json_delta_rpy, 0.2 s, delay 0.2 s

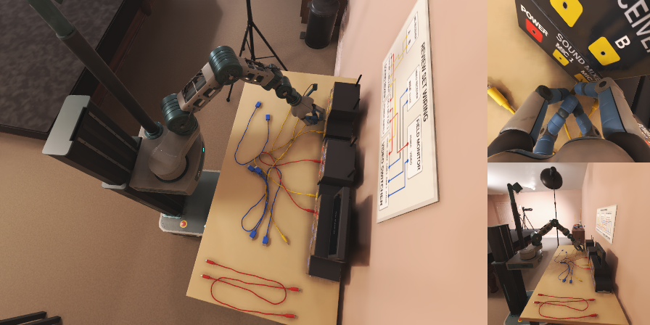R 672 314 31, 62 -7 -78, -11 -99 0, 2, tips 0 -11 158, 27 0 157, 0 10 157, 7 0 142. Base. Camera 506 -336 1064, -13 36 -92, 99 11 -10

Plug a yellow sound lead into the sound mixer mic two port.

{"arm": {"position": {"x": -3.7, "y": 0.3, "z": -0.8}, "rotation": {"roll": 0.0, "pitch": 0.1, "yaw": -0.4}, "grip": 0.00, "thumb": {"thumb_x": 0.0, "thumb_y": 3.0, "thumb_z": -0.1}}, "base": {"forward": 0.2, "left": 0.0, "turn_left": -0.1}}
